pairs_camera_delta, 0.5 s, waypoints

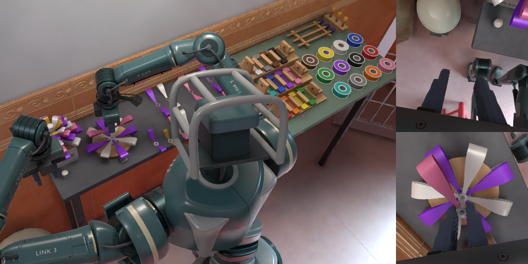R -279 -17 1331, -11 60 79, 28 78 -55, 13. L -404 120 1110, -11 60 80, 82 -40 41, 35. Base. Camera 1943, 11 -60 -79

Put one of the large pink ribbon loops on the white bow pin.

R: position x=-3 y=+18 z=+24 grip=-1 | L: position x=+0 y=+0 z=+0 | base forward=+0 left=+0 turn_left=+0.0
